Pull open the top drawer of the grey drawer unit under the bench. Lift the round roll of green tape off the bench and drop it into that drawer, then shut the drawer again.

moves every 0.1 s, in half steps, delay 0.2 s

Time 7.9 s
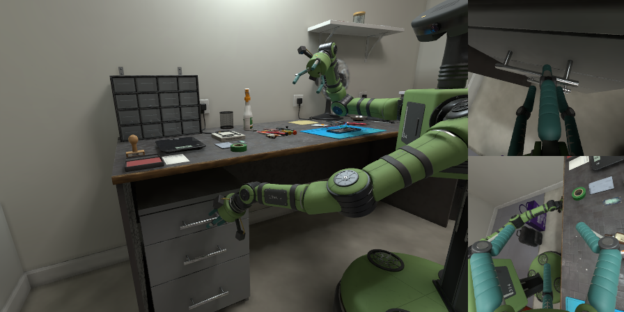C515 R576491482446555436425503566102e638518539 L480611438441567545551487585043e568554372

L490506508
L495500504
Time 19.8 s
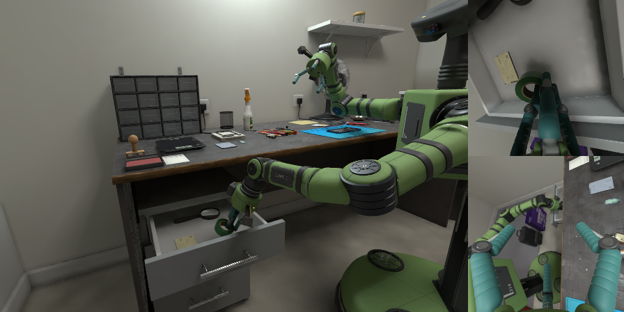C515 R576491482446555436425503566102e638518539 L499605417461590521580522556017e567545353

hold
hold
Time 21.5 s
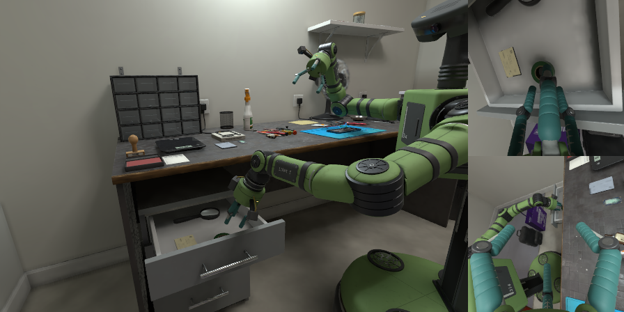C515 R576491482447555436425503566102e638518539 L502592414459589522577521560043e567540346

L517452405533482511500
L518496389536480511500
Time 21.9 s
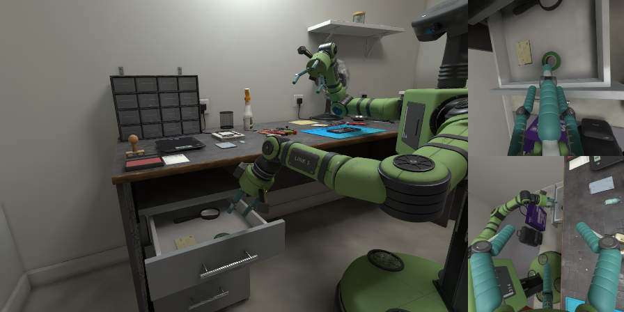C515 R576491482447555436425503566102e638518539 L504581401452582531570515569043e575536329

L535564387538478503500
L542570394539478501500
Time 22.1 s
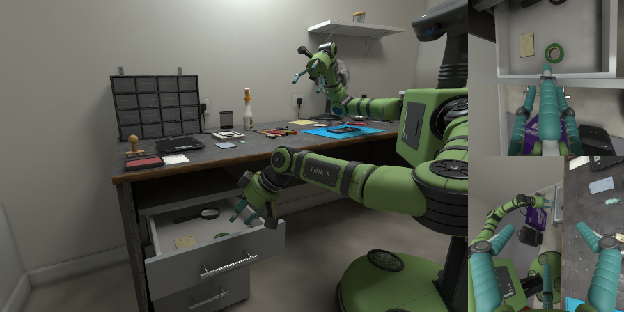C515 R576491482447555436425503566102e638518539 L506584394449579535567511574043e579536324

L538578417539478498500
L518588448535478496500
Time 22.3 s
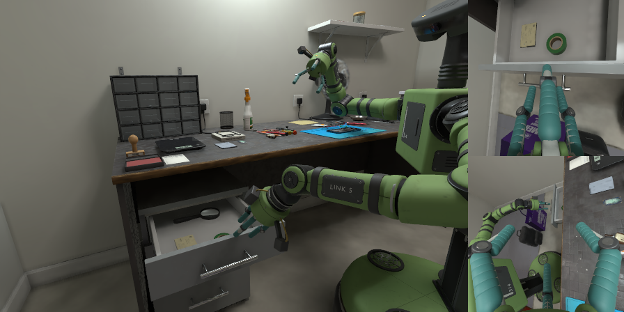C515 R576491482447555436425503566102e638518539 L509590383445573541561501579043e590533313

L495590482527482495500
L476584508517488496500
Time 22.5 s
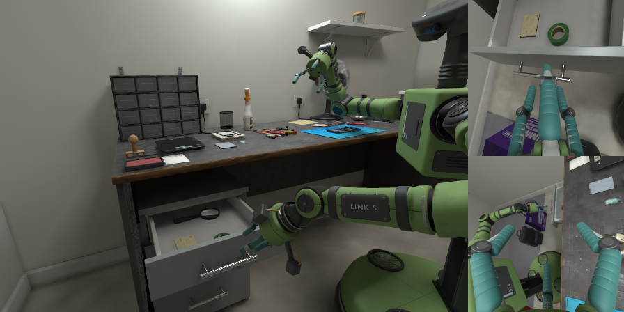C515 R576491482447555436425503566102e638518539 L512597378443569544556493583043e594532310

L467568522
L465554525
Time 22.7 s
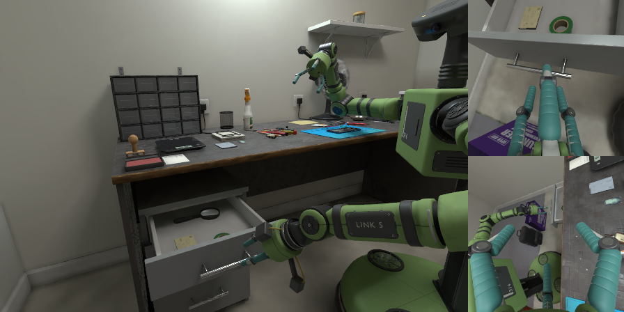C515 R576491482447555436425503566102e638518539 L510604378442567546552487584043e593536312

L468542525
L472534522
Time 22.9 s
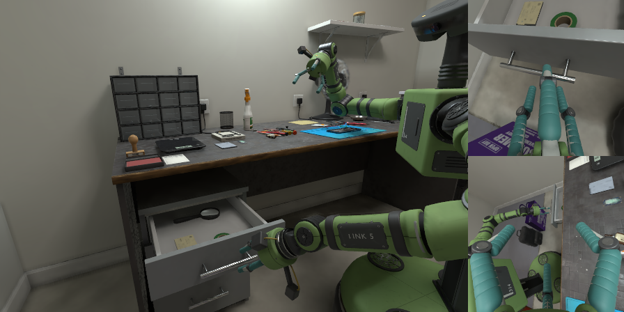C515 R576491482447555436425503566102e638518539 L508608379442567547551486585043e592538313

L478524517
L486512510
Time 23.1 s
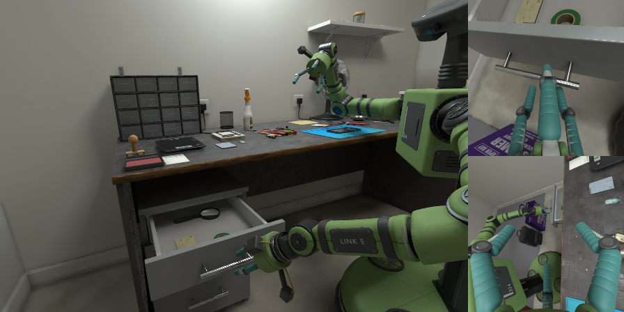C515 R576491482447555436425503566102e638518539 L505612382442567547551486585043e589543317

hold
L498500503
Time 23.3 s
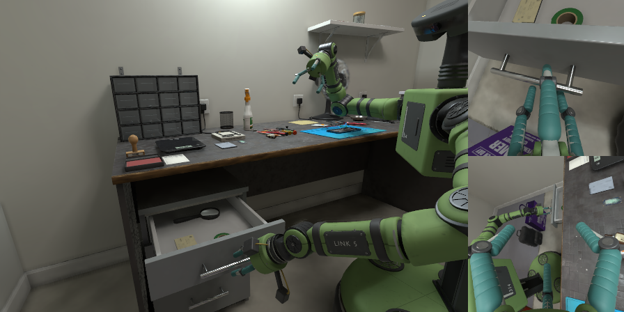C515 R576491482447555436425503566102e638518539 L504613383442567546551486585043e587544319

hold
hold
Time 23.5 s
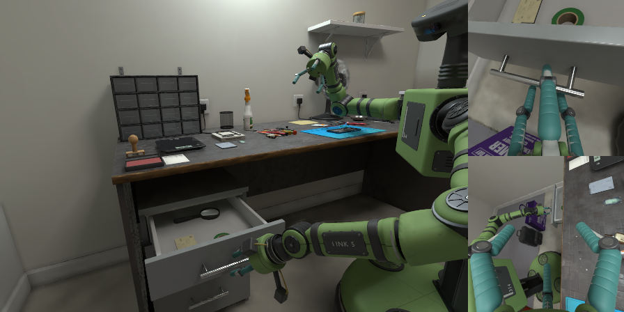C515 R576491482446555436425503566102e638518539 L503613383442567546551486585043e587545319

L500500500500500500460
L500500500500500500460
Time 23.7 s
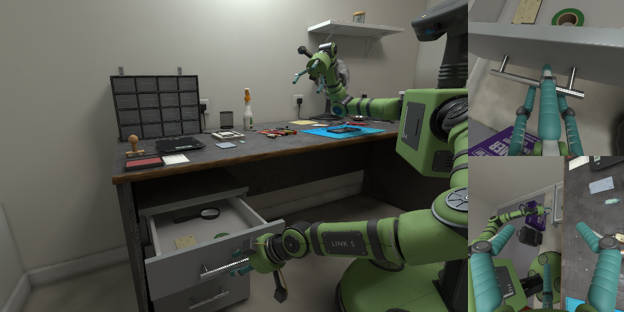C515 R576491482446555436425503566102e638518539 L503613383442567546551486585043e587545319

L500500500500500500461
hold
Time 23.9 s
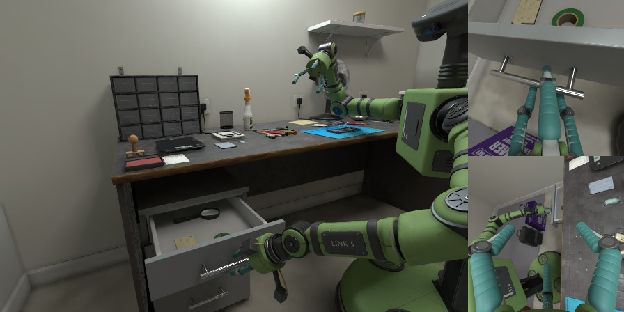C515 R576491482447555436425503566102e638518539 L503613383442567546551486585020e587545319

hold
hold
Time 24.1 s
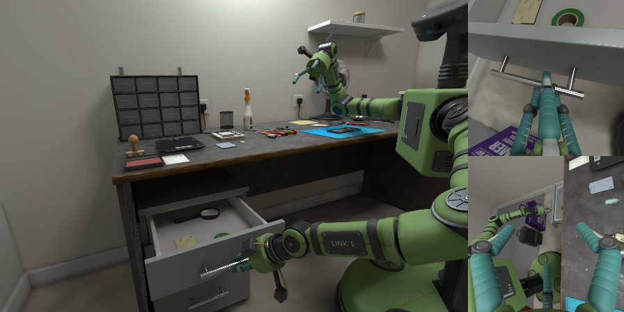C515 R576491482447555436425503566102e638518539 L503613383442567546551486585019e587545319

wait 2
L492500516e489500510
L484500537
L472500563
L461500584
